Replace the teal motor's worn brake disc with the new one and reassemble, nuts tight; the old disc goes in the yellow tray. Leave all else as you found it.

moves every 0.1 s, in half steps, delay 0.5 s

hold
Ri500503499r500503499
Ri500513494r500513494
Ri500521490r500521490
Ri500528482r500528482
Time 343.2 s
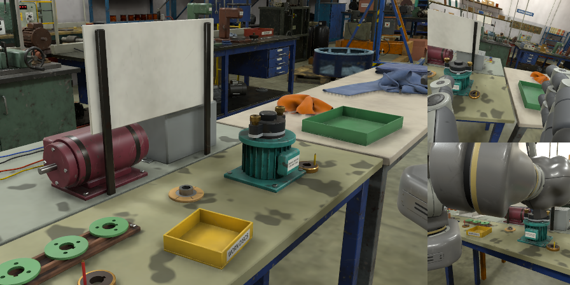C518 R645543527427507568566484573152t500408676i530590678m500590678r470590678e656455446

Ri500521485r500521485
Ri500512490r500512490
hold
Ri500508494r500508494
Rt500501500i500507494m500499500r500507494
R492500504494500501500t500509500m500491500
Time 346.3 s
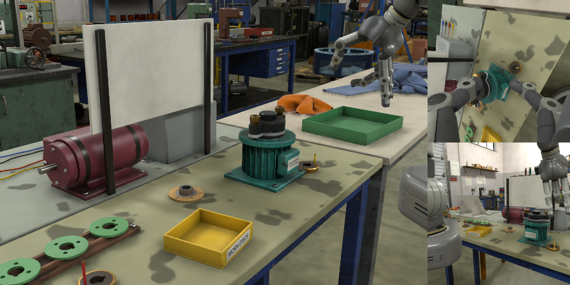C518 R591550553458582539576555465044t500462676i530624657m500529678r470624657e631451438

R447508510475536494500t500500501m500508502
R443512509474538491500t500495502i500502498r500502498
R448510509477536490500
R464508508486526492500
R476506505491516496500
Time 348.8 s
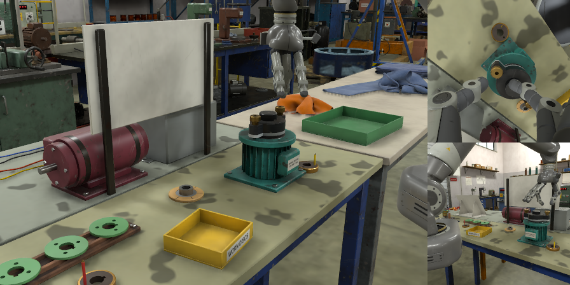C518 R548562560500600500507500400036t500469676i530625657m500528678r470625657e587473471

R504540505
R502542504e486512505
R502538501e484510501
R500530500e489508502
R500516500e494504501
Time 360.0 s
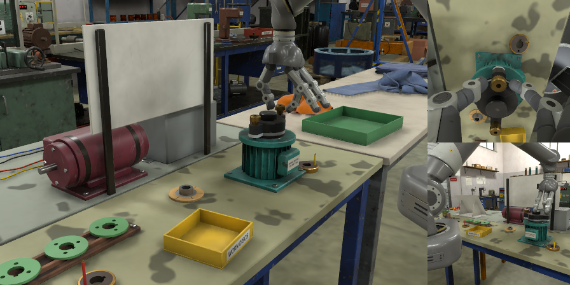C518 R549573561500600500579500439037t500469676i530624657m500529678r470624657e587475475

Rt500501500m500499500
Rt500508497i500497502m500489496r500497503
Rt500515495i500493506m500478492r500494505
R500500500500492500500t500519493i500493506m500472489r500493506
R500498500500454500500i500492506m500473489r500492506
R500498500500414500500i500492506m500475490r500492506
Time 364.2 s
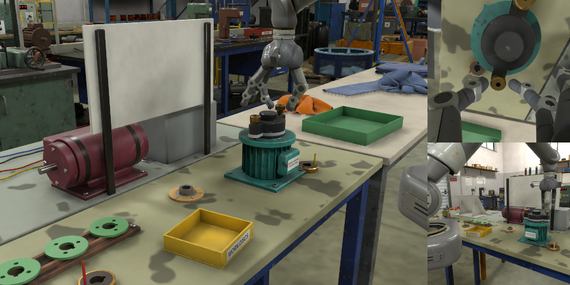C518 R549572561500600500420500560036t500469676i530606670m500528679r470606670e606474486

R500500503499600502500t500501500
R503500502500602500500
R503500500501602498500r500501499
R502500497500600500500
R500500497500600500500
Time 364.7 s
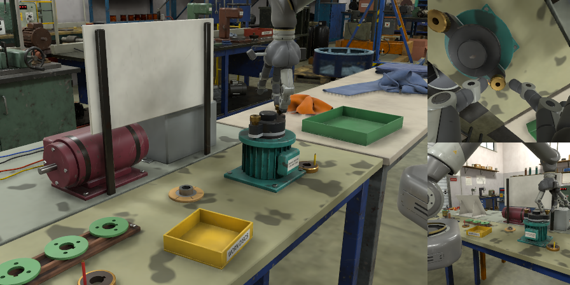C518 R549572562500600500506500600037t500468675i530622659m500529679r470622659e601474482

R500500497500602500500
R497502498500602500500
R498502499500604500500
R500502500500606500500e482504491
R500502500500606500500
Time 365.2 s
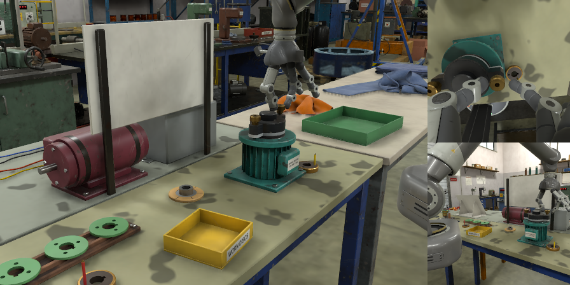C518 R550572561500600500586500551036t500469675i530624657m500529679r470624657e595474479

R500502500500606500500
R498502499500606500500
R498500499500606497500
R501500498500606497500
R500502500500586500500
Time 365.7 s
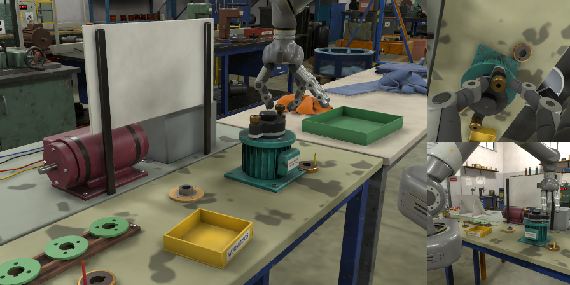C518 R549573561499600500583500445036t500469675i530624657m500529679r470624657e589475476

R500500500502542501500
R502500501500510500500
hold
hold
Rt500504500m500494499
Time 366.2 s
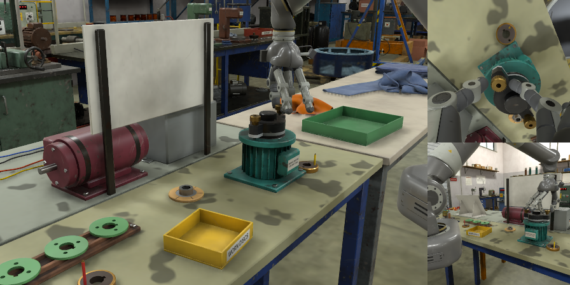C518 R549573561500600500508500400036t500469675i530624657m500529679r470624657e582477472

hold
hold
Rt500504500m500497500
Rt500501500m500497499
R500500500t500509497i500497503m500483494r500497503
Rt500518493i500494505m500470487r500494505
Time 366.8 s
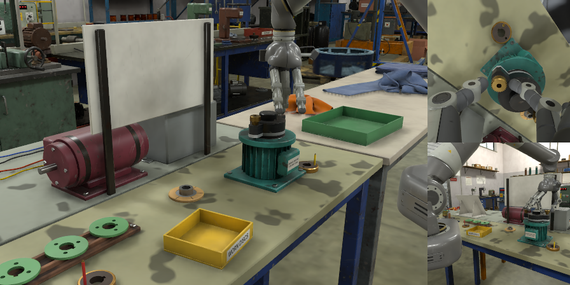C518 R549573561500600500507500400033t500471675i530624657m500526678r470624657e582477472

Rt500522491i500493506m500465483r500493506
R500498500500478500500t500520492i500492506m500467485r500492506
R502498501500436500500t500520492i500492506r500492506
R502498501500404500500t500519493i500492506m500470487r500492506
R502498501500394500500t500518493i500492505m500471487r500492505
R502498501500392500500t500517494i500492505m500472488r500492505
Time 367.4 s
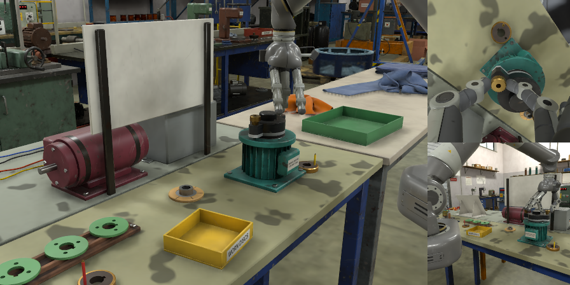C518 R549573561500600500509500400022t500476675i530619662m500521677r470619662e581477472

R502498501500392500500t500516494i500492505m500473489r500492505
R502498501499394502500i500492505m500474489r500492505
R500498503499396502500i500492505r500492505
R500498503502398501500t500515495i500492504m500475490r500492504
R500498500502398501500m500476490
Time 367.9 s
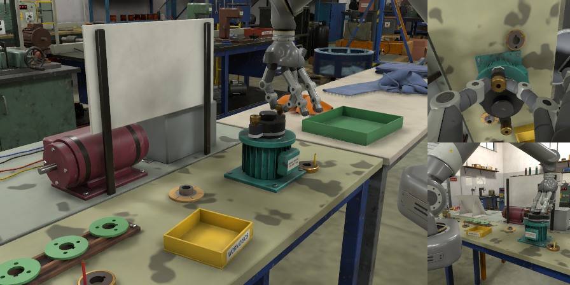C518 R549573561501600500580499439022t500476675i530608669m500521677r470608669e587475475

R500498500500398500500
R499498502500398500500t500515495i500497501r500497501
R499498502499398502500t500514495m500477491
R499498502499398502500
R499498502500398500500m500478491
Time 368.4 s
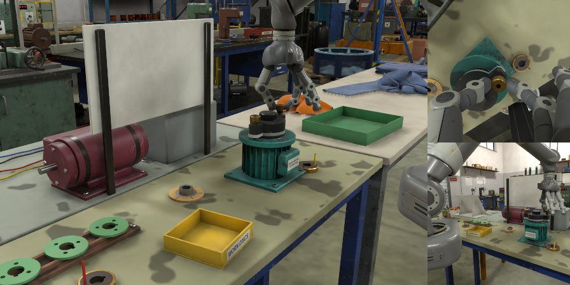C518 R549573561500600500594500535022t500476675i530597675m500521677r470597675e594474478

R500498500500398500500
R501500498500398500500m500479492
R500500500500398500500
R500498500500398500500e524502518
R500500500500398500500
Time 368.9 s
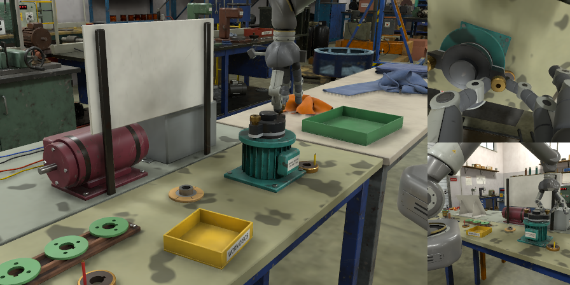C518 R549573561500600500513500599022t500475675i530594676m500521677r470594676e599474482

R500500500500398500500t500513496m500480492
R500498500500398500500
R501496498500398500500
R501496498500398500500
R500496500500398500500t500512496
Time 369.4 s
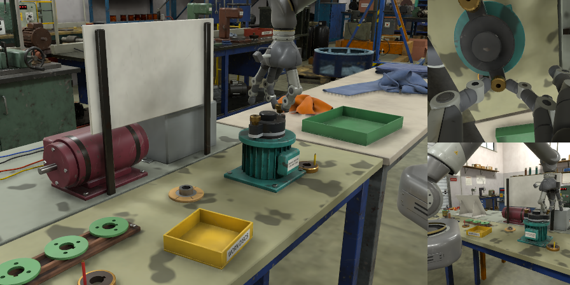C518 R549573561500600500424500565022t500475675i530594676m500521677r470594676e606474486

R500496500500422500500m500481493
R500498500500464500500
hold
hold
R500486500t500511496m500482493
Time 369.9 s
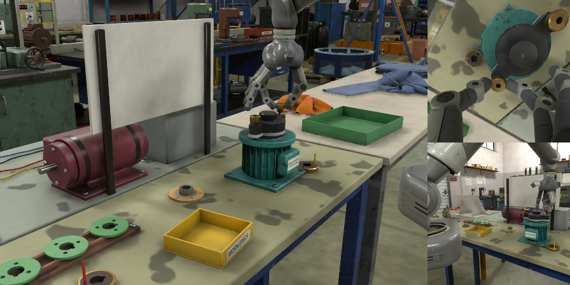C518 R549572561500600500402500482023t500475675i530594676m500521677r470594676e611475489

R494472498500508500500
R474464488505526504500
R451464478508544509500
R440474473509556514500e477474455
R439486471511564518500e464470438
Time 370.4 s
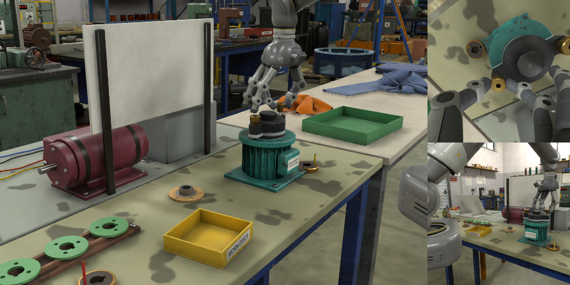C518 R549570561500600500406500467023t500475675i530594676m500521678r470594676e611475489

R437494470512568521500e467472435
R439500471509568524500e475478446
R444508475505568526500e481484458
R445514476501570526500
R444522475495574524500
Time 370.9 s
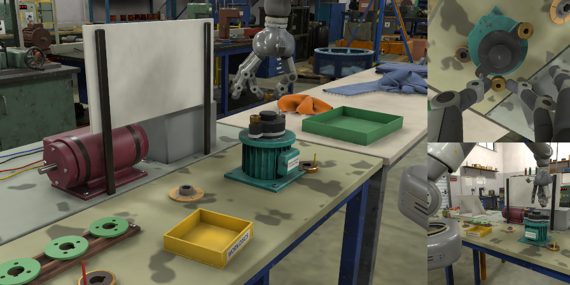C518 R535563555490599511402489515023t500475675i530594676m500521678r470594676e606469479

R442530474490576523500
R441544475488578523500
R442554477484580521500
R444568478481580516500
R446584482477574510500
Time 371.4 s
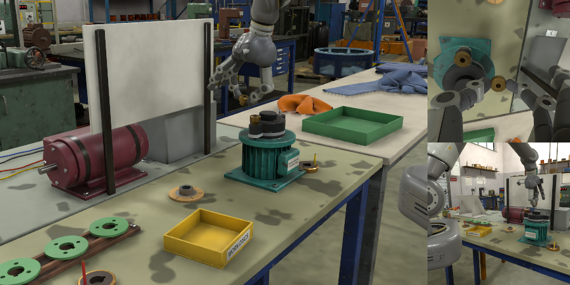C518 R518567549480595522439470573023t500475675i530594676m500521678r470594676e598466468

R454596485476554499500
R464600491474526485500
R475600496476506479500
R483598500479498482500
R490582500484498488500
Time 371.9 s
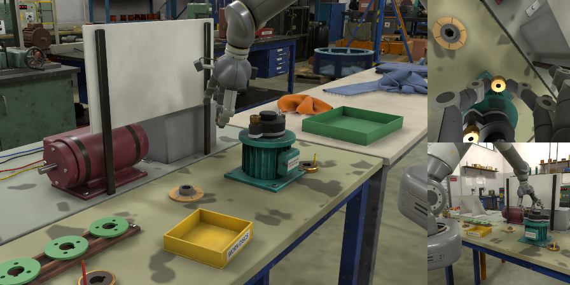C518 R504583543482596521503479598023t500475675i530594676m500521678r470594676e582475468

R497558500
R500534500498500499500
R501512498
hold
hold
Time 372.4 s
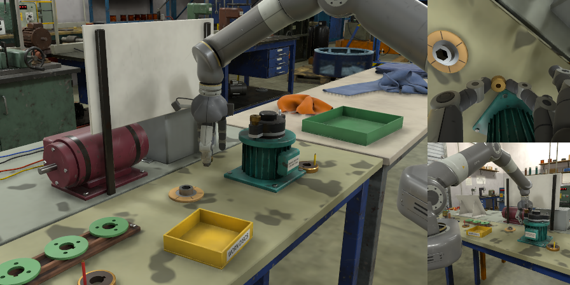C518 R497610542499600501512499599023t500475675i530594676m500521678r470594676e565501480

hold
hold
R500500500
R500504500
R500506500
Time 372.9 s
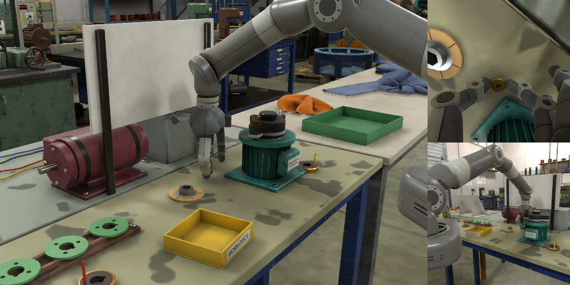C518 R497614541500600500512500599023t500475675i530594676m500521678r470594676e564504481

R502508501
R502510501
R500512500
R500510500
R500500500
hold
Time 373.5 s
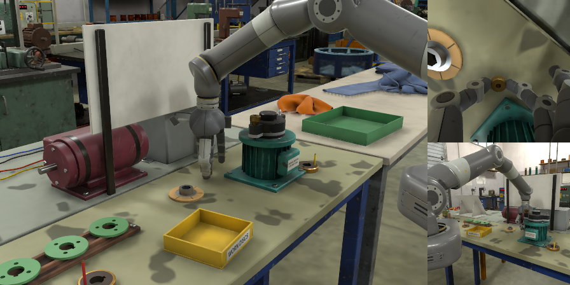C518 R497616542500600500512500599023t500475675i530594676m500521678r470594676e564504481

hold
R501500498
hold
hold
Rm500484494
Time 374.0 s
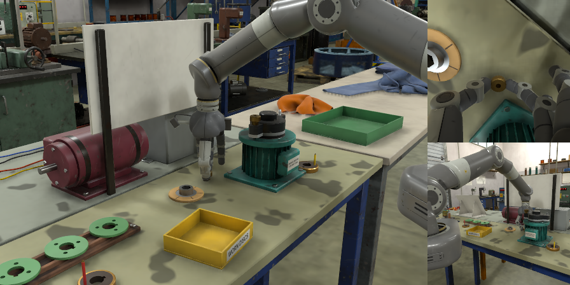C518 R497617542500600500512500599023t500475675i530594676m500521677r470594676e563505482

Rt500504499m500493498
R502500501500498500500t500499500m500501500
R500498500t500498500m500502500
R500484500t500497500m500503500
R500462500t500496500m500503500
R503434500502500504500
R504414498508500509500t500498500i500513494m500503500r500513494
R505404496515500516500t500499500i500520489m500503500r500517491
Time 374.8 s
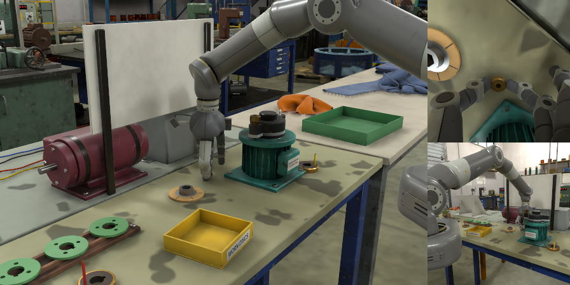C518 R497616542500600500511500599027t500473675i530594676m500524678r470594676e563505482

R509402494520502523500t500499500i500523486r500517490
R513402492522510527500i500516489r500516489
R515404494518522529500i500512491r500515489
R516406495504550528500i500508494
R520410497490578527500r500506495
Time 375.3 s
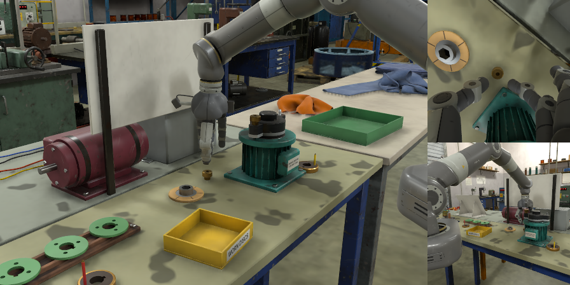C518 R498596541490599509512492599034t500470675i530608670m500528678r470607670e570490476

R520420497479588524500i500502498r500502498
R522430494475590524500i500502498
R525438496474592521500r500501499
R529442494473590520500i500503497r500501499
R535448494471592516500
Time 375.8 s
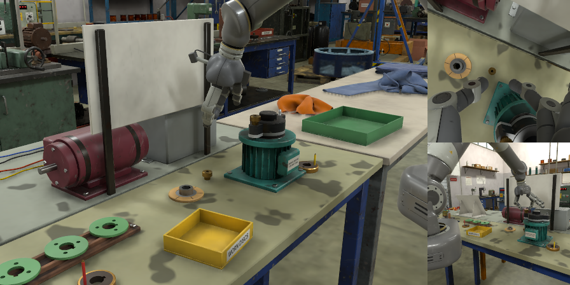C518 R502572540474594524550492586036t500470675i530623659m500528678r470623658e585469460

R544458495467592510500
R550474493466592505500
R556494492467594498500i500504496
R556518492466594492500
R549540495468594489500
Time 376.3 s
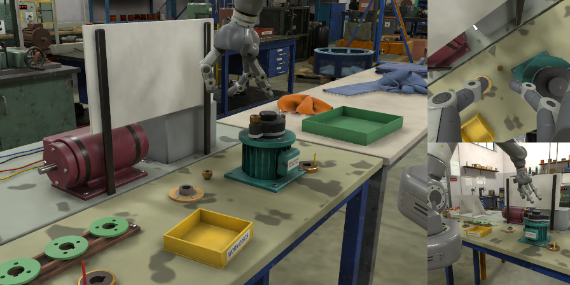C518 R511553538476595522597523505036t500470675i530622659m500528678r470624657e589464451

R541562496475592486500
R531576496481584486500
R518570499488556489500
R507558500496528495500e464526501
R504544498498512499500e469522492
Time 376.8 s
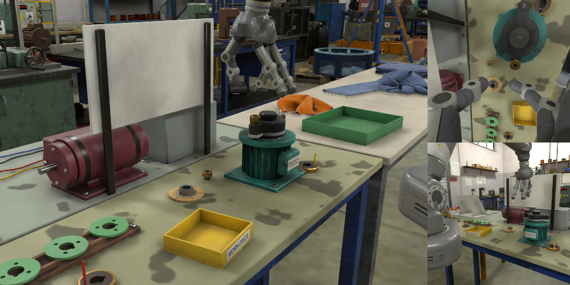C518 R524555536491599508568512427036t500470675i530622659m500528678r470625657e584466450

R501532498500502500500e473520490
R500518500e483512492
R500506500
hold
hold
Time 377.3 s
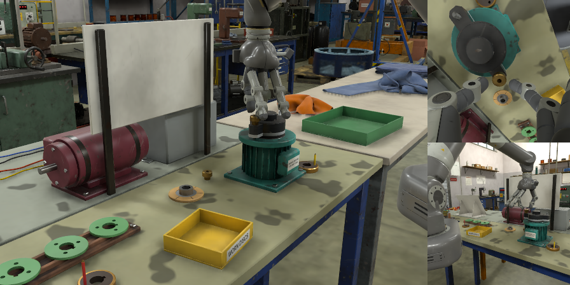C518 R529572535500600500527500404036t500470675i530622659m500528678r470625657e573474452

Rt500503500i500503498m500496500
Rt500509500m500495500
hold
Rt500504500m500495500
Rt500499500m500495500
Rt500505498i500499501m500491497r500499501
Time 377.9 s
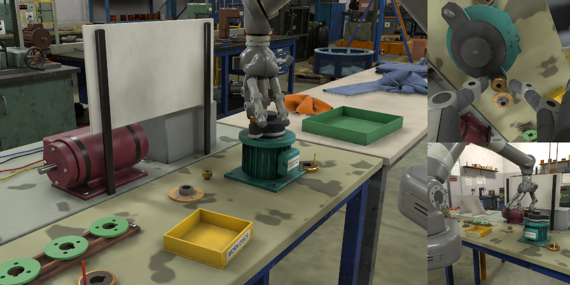C518 R529574535500600500528500404036t500470675i530622659m500528678r470625657e571476451

Rt500518493i500494505m500475489r500494505
Rt500529487i500493506m500461479r500493506
R500500500500494500500t500531486i500492506m500458477r500492506
R502498501500460500500i500492506m500458477r500492506
R503498500500424500500i500492506r500492506
R503498500500408500500i500492505r500492505
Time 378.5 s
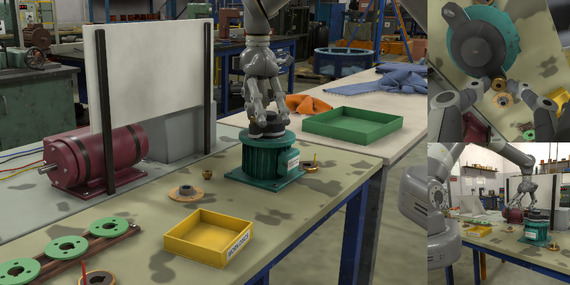C518 R529574535500600500528500404023t500475675i530623658m500522678r470623658e571476451

R502498501500414500500i500492505r500492505
R502498501500446500500i500492505r500492505
Ri500492505r500492505
Ri500492505r500492505
Ri500492504r500492504
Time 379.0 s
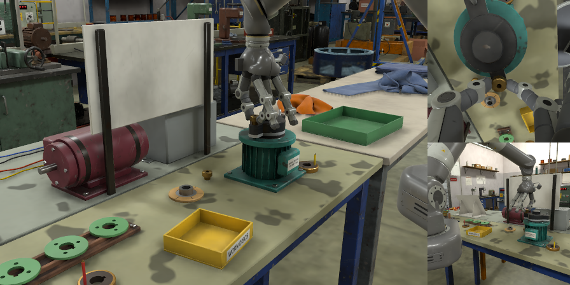C518 R529574535500600500569500428021t500477675i530611667m500521677r470611667e575474454

R503498500t500522491i500496502m500467484r500496502
R504498498t500508497i500501499m500488496r500502499
R508498496t500499500i500505497m500501500r500505497
R510500493t500498500m500502500
R511500488t500498499m500504500
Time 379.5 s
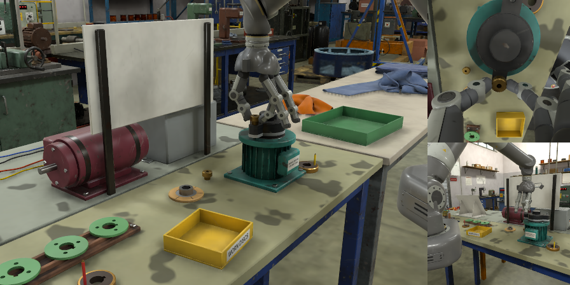C518 R529574535500600500584500446021t500477675i530600674m500522677r470600674e576473455

R511500476t500499499m500505500
R509502462
R511502458
R519502464t500508498
R530502480t500508498
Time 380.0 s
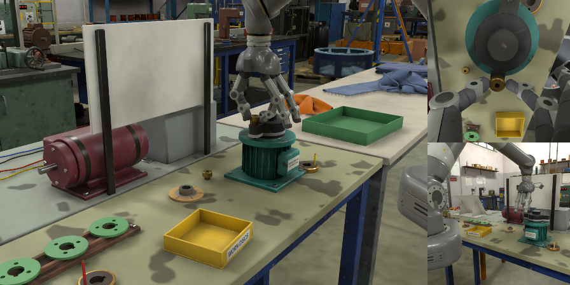C518 R530574534500600500584500446029t500470676i530602672m500523677r470602672e578472454

R537500498t500508498
R538498513t500507498
R537498528
R527500538
R513502540t500497501
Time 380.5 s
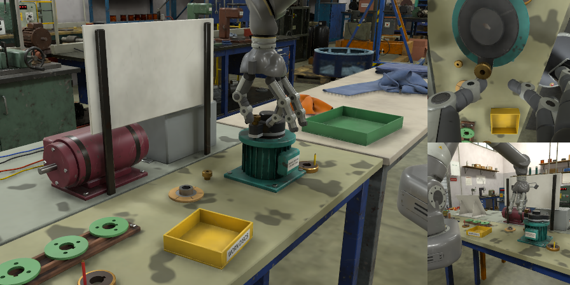C518 R534574525500600500585500447033t500470675i530603672m500527677r470603672e582467448

R496502535t500495502
R486502529t500494502
R475502516t500493502
R466500505t500493502
R464500488t500493502
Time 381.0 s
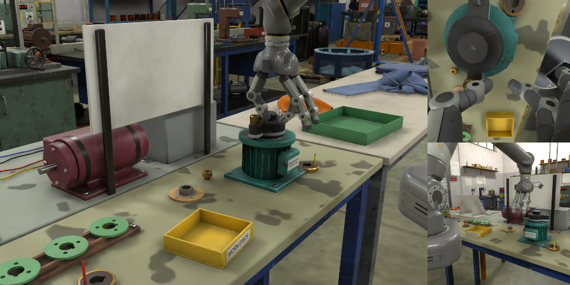C518 R541574533500600500584500446026t500478673i530603672m500527677r470603672e584467451

R463500472t500494502
R471502456
R485502451
R504502455t500506499
R517502468t500508499
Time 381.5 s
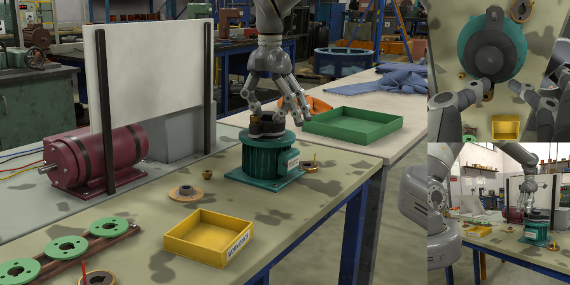C518 R535574537500600501584500445036t500468676i530603672m500527677r470603672e579471455

R527500480t500509498
R536500495t500509498
R539500512t500508498
R538498529t500506498
R529498542
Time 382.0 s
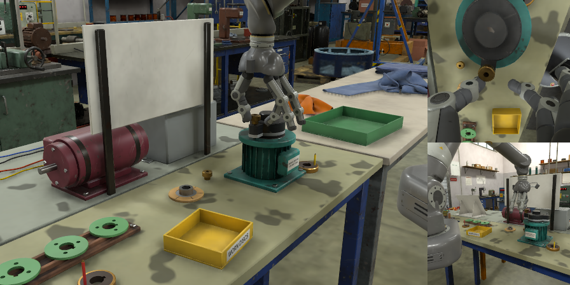C518 R532574526500600500584500446037t500466676i530603672m500527677r470603672e581468449

R515502544t500497501
R496502535t500495501
R485500526t500494502
R475500516t500493502
R466500505t500493502
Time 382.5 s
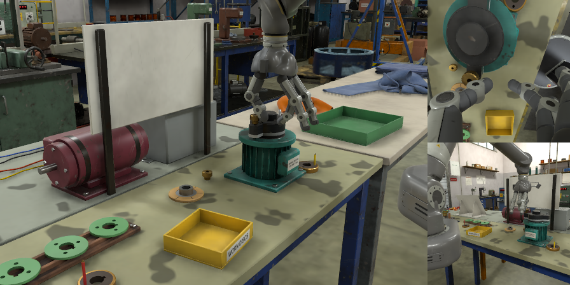C518 R541573531500600500584500446025t500478673i530603672m500527677r470603672e584466450

R464502488t500493502
R464500471t500493502
R471502456
R483504450
R503504457t500506499
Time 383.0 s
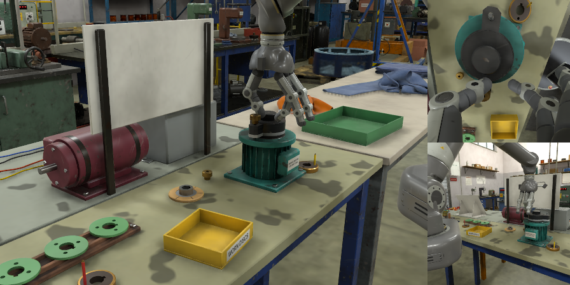C518 R537573537501600500584500445029t500474674i530603672m500527677r470603672e580470455

R517500468t500508498
R527498480t500509498
R536498495t500509498
R538498513t500508498
R537498531
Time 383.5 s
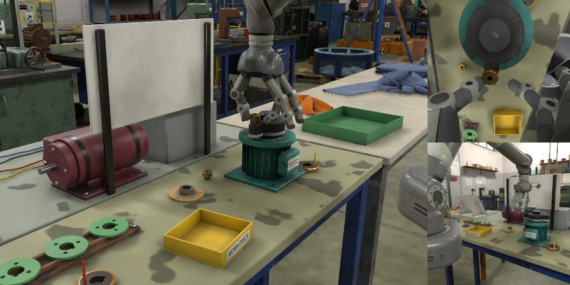C518 R531574527500600500584500446039t500464677i530603672m500527677r470603672e580469450

R529500542
R514502541t500497501
R496502535t500495501
R484500528t500494502
R474500518t500493502
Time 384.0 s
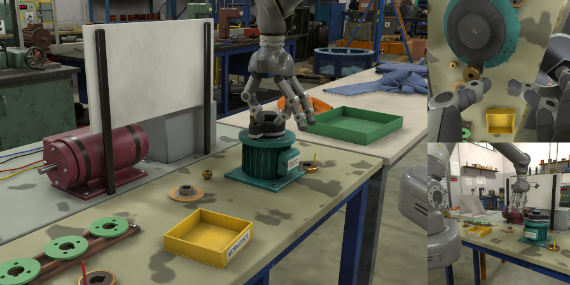C518 R539573527500600500585500447026t500478673i530603672m500527677r470603672e585466449

R466500505t500493502
R463500492t500493502
R459500481t500494501
R462502481
R473502492
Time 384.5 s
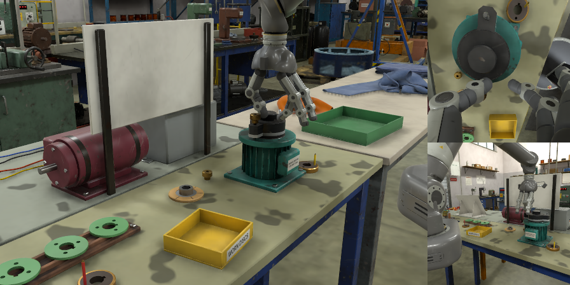C518 R538573537501600500584500446029t500475674i530603672m500527677r470603672e581470454

Rt500502500
Ri500510494m500501500r500510494
Ri500513492r500513492
R500500500i500514491m500502501r500514491
Rt500503501i500515489m500497501r500515489
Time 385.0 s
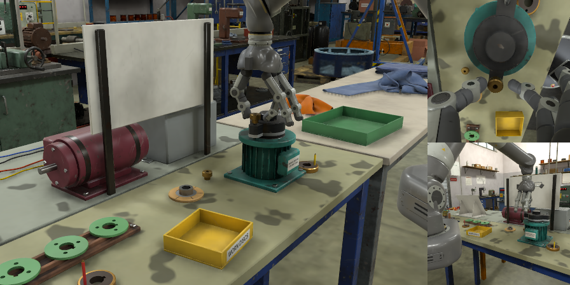C518 R529573535501600500584500446036t500468675i530603672m500527677r470603672e577472454

Rt500504500
R502498501t500505500m500495500
Rt500505500m500496500
Rt500507498i500499501m500489497r500499501
R500500500t500516495i500495504m500476491r500495504
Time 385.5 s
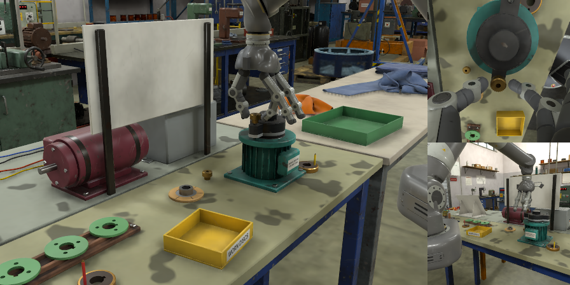C518 R529573535500600500584500446035t500470676i530618663m500528678r470618663e577473455

Rt500520492i500491507m500470486r500491507
Rt500517494i500492507m500475489r500492507
Rt500515495i500492506m500477491r500492506
Rt500513495i500492506m500480492r500492506
R500500500500492500500t500512496i500492506m500481493r500492506
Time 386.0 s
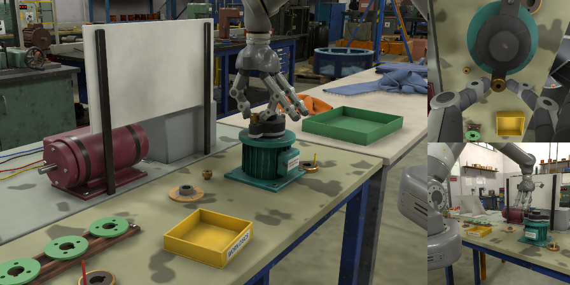C518 R529573535500600500584500446023t500475676i530622660m500521678r470622660e577473455

R500500500500456500500i500492505m500483494r500492505
R500498500500418500500t500511496i500493504r500493504
R500498500499402502500t500511497i500497502m500484495r500497502
R500500500499398502500t500510497i500496502r500496502
R500500500500398500500i500495502m500485495r500496502
